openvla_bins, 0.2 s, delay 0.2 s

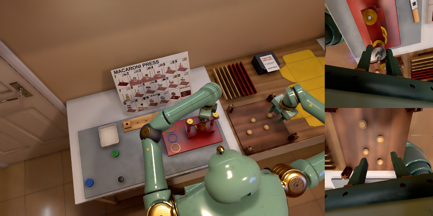R 557 37 1125, 5 44 90, 47 78 -41, 50. L 194 34 1078, 4 43 90, 23 -88 41, 29. Base. Camera 1240, -5 -43 -90

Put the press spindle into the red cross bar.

128 128 128 128 128 128 117 127 127 127 129 128 128 40 128 128 128
